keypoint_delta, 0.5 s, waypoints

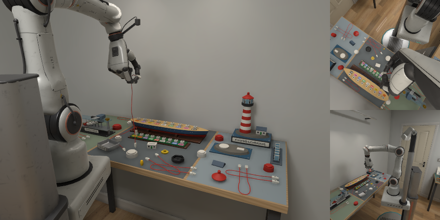R -131 165 1083, 42 72 56, -21 67 -71, 0, tips 23 53 154, 26 80 157, 9 64 89, -14 61 79, -32 59 72. Base. Camera 534, -1 29 96, 100 2 0

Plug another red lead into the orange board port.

R476564545505500497503500497t504525486i505476485m500500499r500500500l501500500 B500499500
